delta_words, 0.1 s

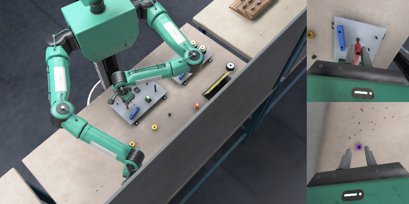R -165 1493 367, -5 96 -27, -97 2 26, 36. L -228 1453 793, 1 100 0, -73 1 69, 17. Camera 2420, -5 88 48, 100 6 0

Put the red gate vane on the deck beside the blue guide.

R right 0 tipaway 0 L down 6 close 4
